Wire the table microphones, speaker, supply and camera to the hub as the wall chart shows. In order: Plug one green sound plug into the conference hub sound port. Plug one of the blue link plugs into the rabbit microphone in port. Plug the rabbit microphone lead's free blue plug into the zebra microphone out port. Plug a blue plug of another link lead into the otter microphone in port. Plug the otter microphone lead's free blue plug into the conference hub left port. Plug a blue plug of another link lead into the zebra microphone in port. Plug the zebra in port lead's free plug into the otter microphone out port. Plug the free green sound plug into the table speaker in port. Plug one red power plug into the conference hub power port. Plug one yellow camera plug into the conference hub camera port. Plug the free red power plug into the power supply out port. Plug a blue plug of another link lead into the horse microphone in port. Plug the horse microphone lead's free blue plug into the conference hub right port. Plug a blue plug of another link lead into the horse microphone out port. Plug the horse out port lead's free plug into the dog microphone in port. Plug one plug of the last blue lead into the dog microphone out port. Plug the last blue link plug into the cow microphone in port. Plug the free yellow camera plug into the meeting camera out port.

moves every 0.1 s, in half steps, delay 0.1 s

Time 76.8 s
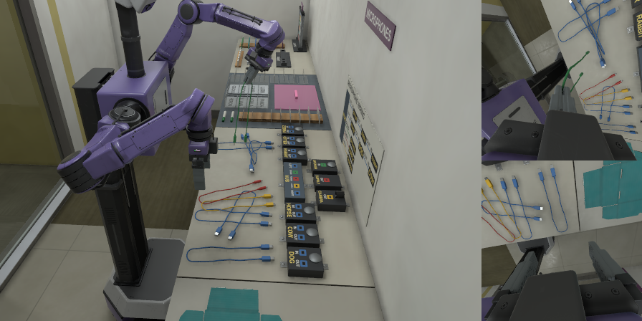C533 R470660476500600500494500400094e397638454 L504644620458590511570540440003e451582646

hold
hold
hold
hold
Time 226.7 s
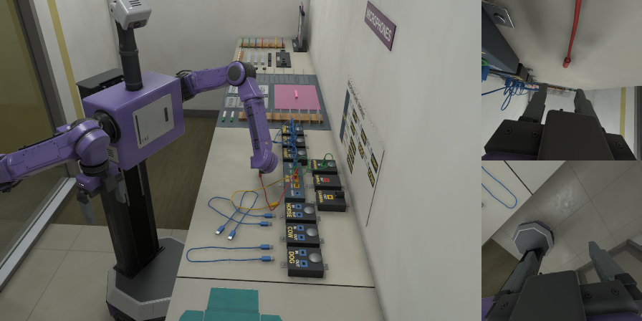C533 R407670451500600500447500415094e332649467 L518725593497558581400500496030e498631597

L500560500
L500546500
L500532500
L500518500
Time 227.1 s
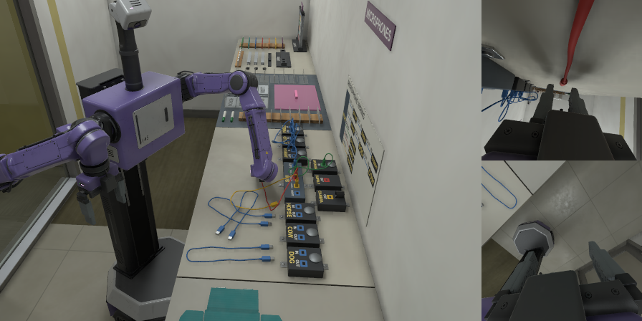C533 R407670451500600500447500415094e332649467 L518734592496557582400500496030e500638596

hold
hold
hold
L500500500500500500470
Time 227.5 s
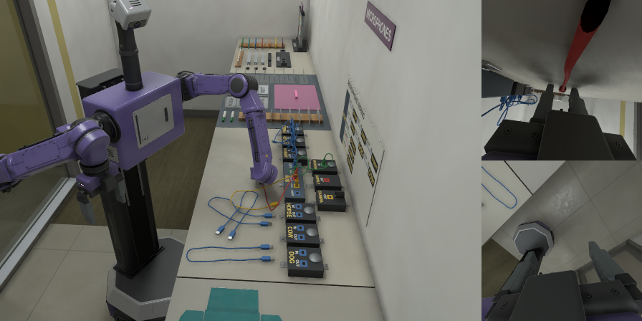C533 R407670451500600500447500415094e332649467 L518736592497557582400500496030e500639595

hold
hold
hold
hold
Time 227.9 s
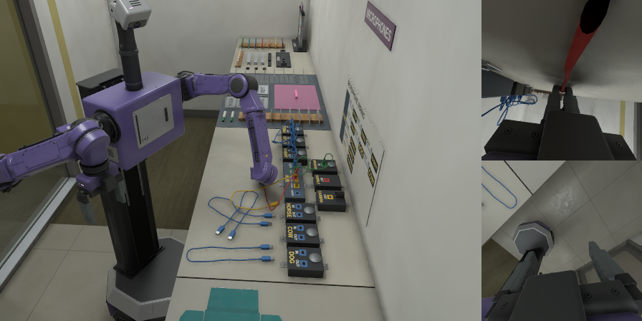C533 R407670451500600500447500415094e332649467 L518736592497557582400500496010e500639595

hold
L499488502
L499472502
L500442500
L500416500
L503394499498498496500e484418528
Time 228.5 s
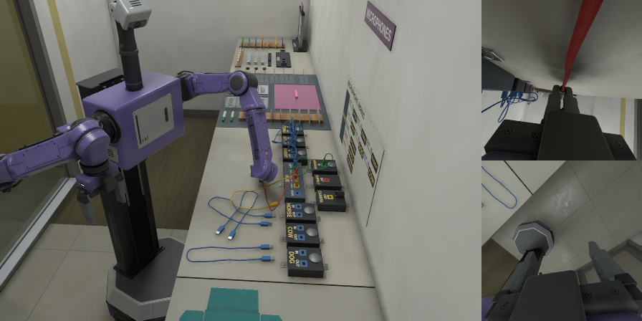C533 R407670451500600500447500415094e332649467 L518731592497557582400500496010e499632597

L508384498496496492500e478412533
L522392493489490481500e476416537
L537412488481486466500e474426536
L553442482471478453500e480440537
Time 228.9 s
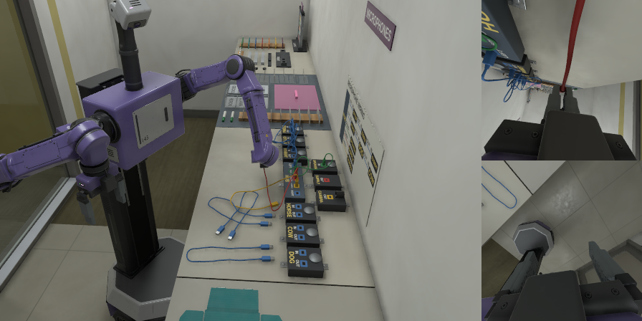C533 R407670452500600500447500415094e332649467 L520713592499561579400507493010e495618603

L563466477462474441500e485452538
L572482473458470437500e488462537
L575490473453466436500e490468537
L576492471450464438500e491472535
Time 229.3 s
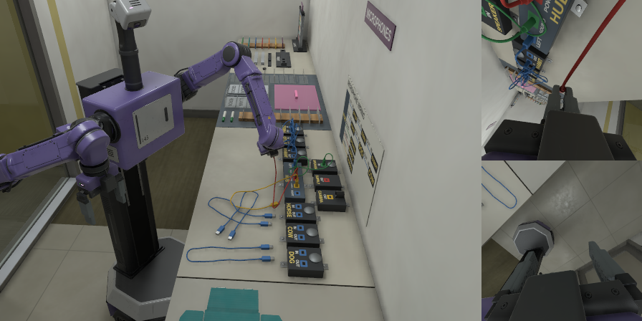C533 R407670451500600500447500415094e332649467 L531707588510575566410535474010e493611609

L577492469447462439500e490472537
L576490468445462442500
L576490468442460446500
L576488468439460451500
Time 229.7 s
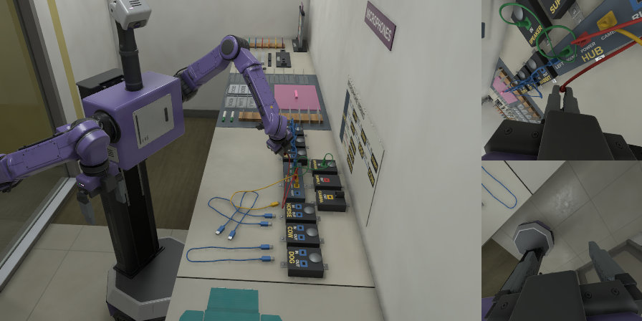C533 R407670451500600500447500415094e332649467 L543705583526586545434550443010e491607614

L576488468438458452500
L575488470436458456500e495486526
L577488469434458459500
L582498470433460463500
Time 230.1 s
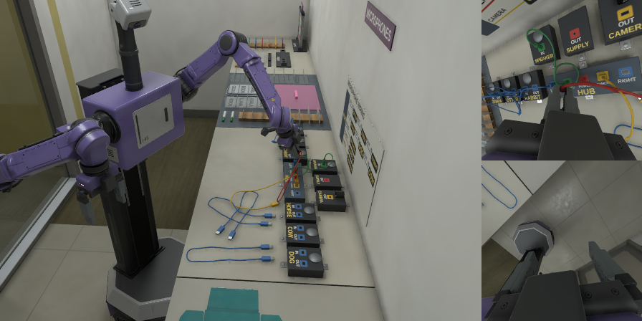C533 R407670451500600500447500415094e332649467 L556703578541588522464538415010e490604618

L586510470434462469500
L591538474444470475500
L591562478454476482500
L585582484472486489500e545572467
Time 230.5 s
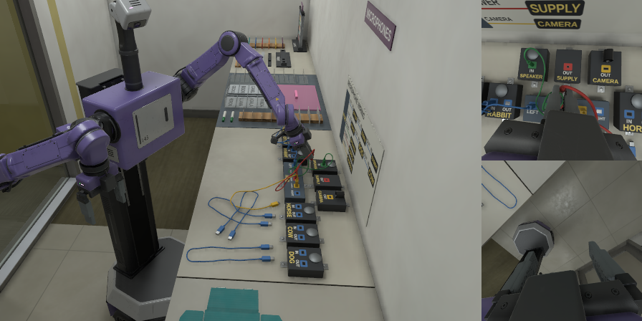C533 R407670452500600500447500415094e332649467 L570706573554584501488509401010e493609615

L573586491
L553572496
L534554499498500499500
L517536499
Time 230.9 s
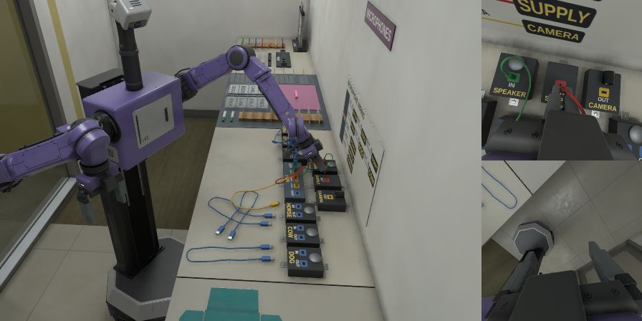C533 R408670451500600500447500415094e332649467 L582719571557582496493500400010e500620612

L507524500
L503518499
L500518500
L500518500
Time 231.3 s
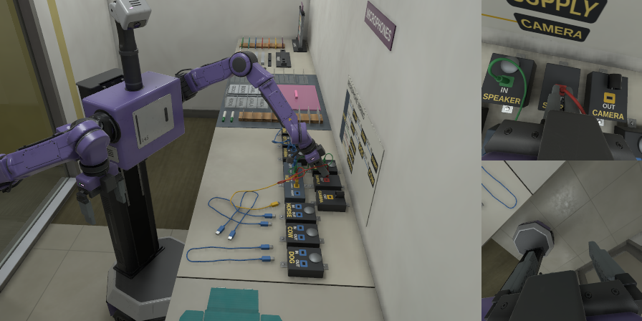C533 R407670451500600500447500415094e332649467 L583723571557582496493500400010e501623610

L500518500
L500514500
hold
hold
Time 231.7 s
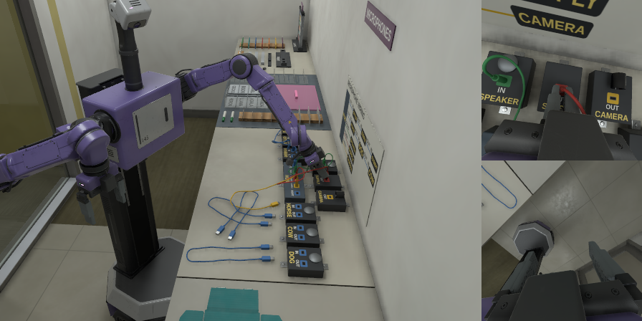C533 R407670452500600500447500415094e332649467 L583725571557582496493500400010e501624609

L500506500
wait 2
L500512500
L497520501
L497528501
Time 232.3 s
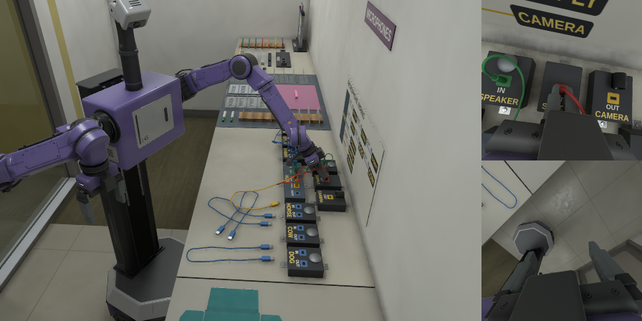C533 R407670452500600500447500415094e332649467 L583725571557582496493500400011e501624608

L496532499
L494532501
L493530500
hold
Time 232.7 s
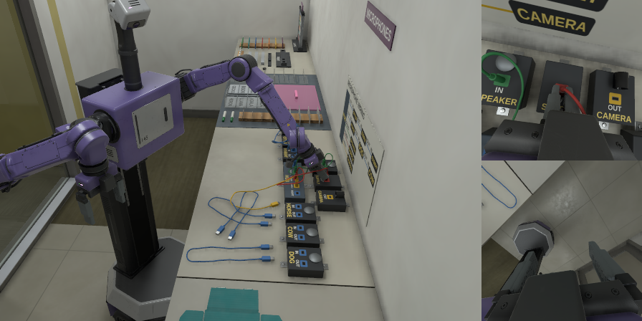C533 R407670452500600500447500415094e332649467 L583727571559581496493500400011e500625606

L494530501501500506500
L496522499
L497512501e510506521
L498504499
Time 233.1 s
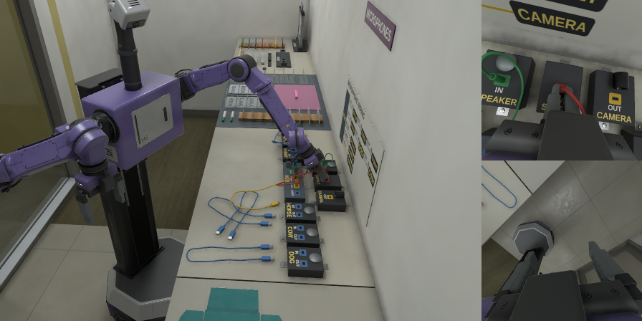C533 R407670452500600500447500415094e332649467 L583727571559581496493500400011e500625606

L500496500
hold
hold
hold
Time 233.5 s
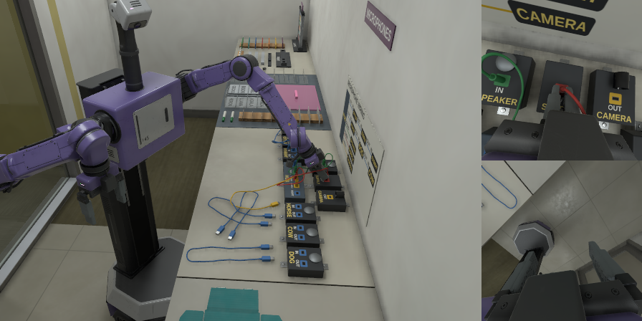C533 R407670452500600500447500415094e332649467 L583727571557582496493500400011e501625609

L498496499500500500517
hold
hold
hold
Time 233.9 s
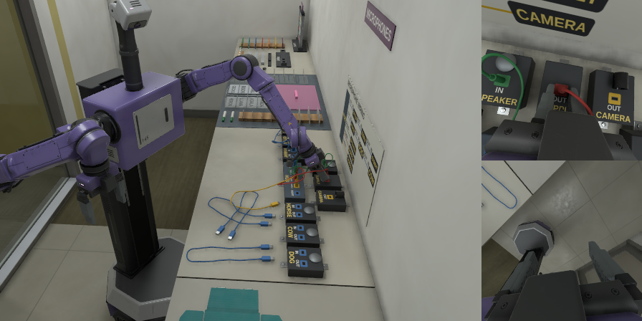C533 R407670451500600500447500415094e332649467 L583726571557582496493500400027e501625609

L500498500
L494490501
L483474501
L463446502
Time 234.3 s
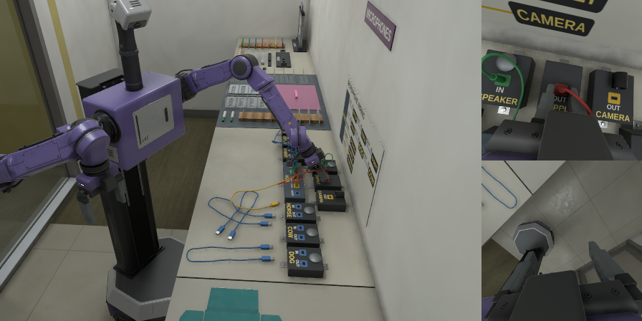C533 R407670451500600500447500415094e332649467 L583725571557582496493500400027e500623609

L444422502503504499500
L430404497508512498500e445408519
L420404491517524497500e441412521
L421422479529540495500e445428514
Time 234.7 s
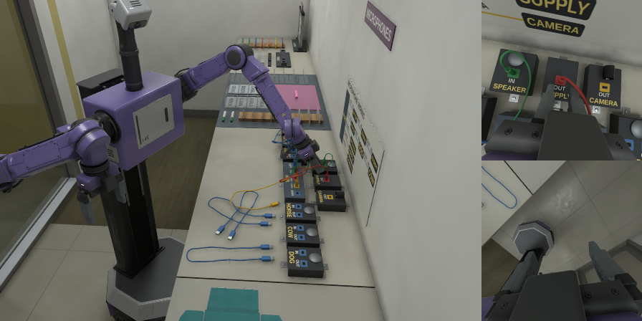C533 R407670451500600500447500415094e332649467 L574713571557582496489503401028e492609611

L427446469539552492522e455450504
L440470461547562490500e466470490
L448488456552568491500
L454498453554570490500
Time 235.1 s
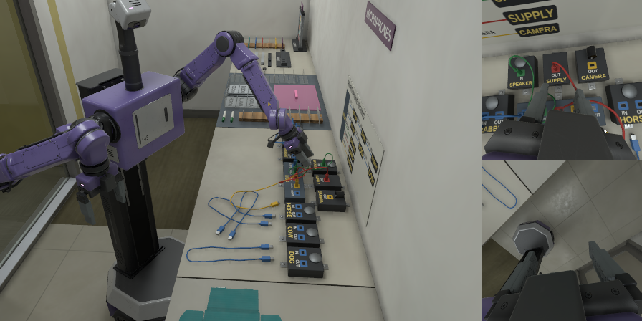C533 R407670452500600500447500415094e332649467 L562704566560580496462525411050e486602611

L454504453554570490500
L454504453555568488500
L454504453557568490500e485502471
L456504454557568490500e489504473
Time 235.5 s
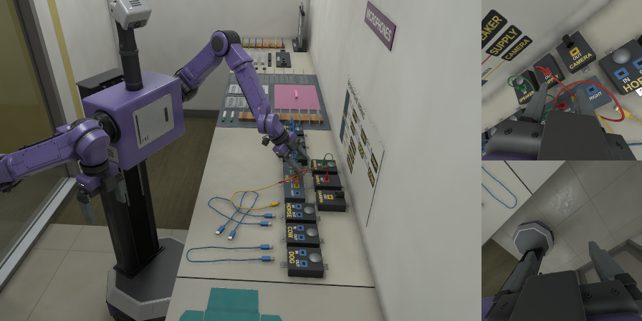C533 R407670452500600500447500415094e332649467 L555704558563577496434551445050e482602605

L457504453557566490500e490504475
L456504454557566490500
L454504453557564490500
L454502453559564491500
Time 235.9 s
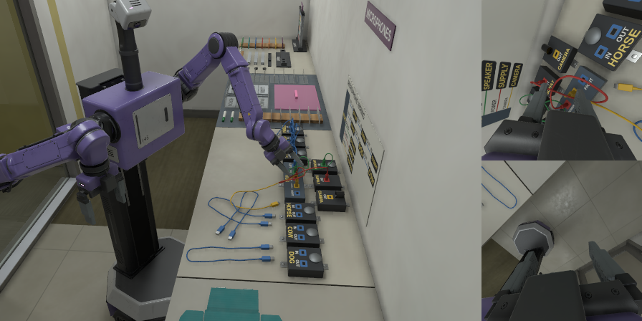C533 R407670452500600500447500415094e332649467 L547705550567575497425566492050e480603601

L455502452560564489500
L457502453561564490500e486510470
L457504453561564490500e488512471
L456504454561562490500e490514472
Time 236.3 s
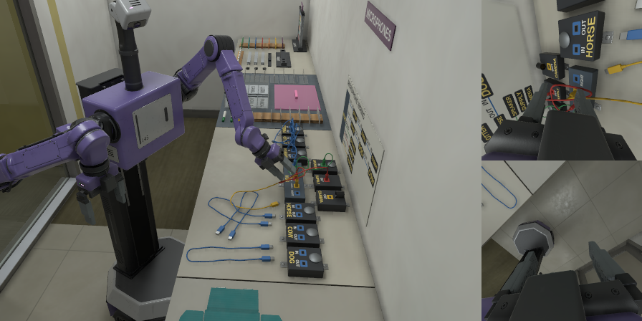C533 R407670451500600500447500415094e332649467 L540705542570572497436564542050e478604595

L456504454561562490500e486514470
L454504453563560488500e486514470
L454506453564560490500
L454522453564560490500e503532466
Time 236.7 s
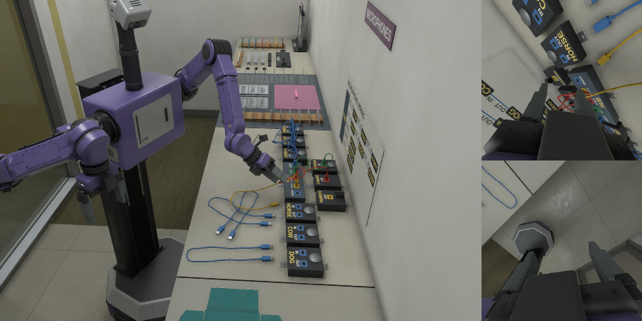C533 R407670451500600500447500415094e332649467 L533706535573568497461545581050e476607590

L456542454564558490500e517550466
L461570458559552491500e536574464
L466588464550544492500e540588464
L476584475535532494500e539582473
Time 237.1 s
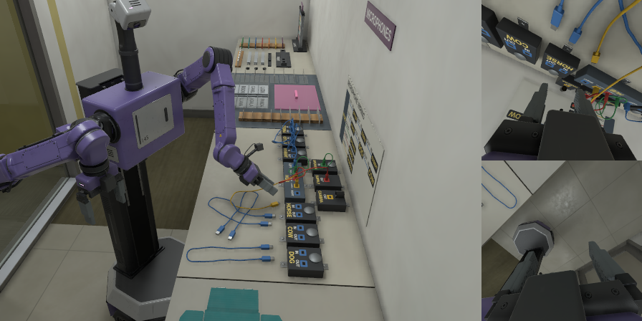C533 R407670451500600500447500415094e332649467 L525713527576565497492513599050e480617584

L485564486521520497500e526562481
L493536493e515536491
hold
hold
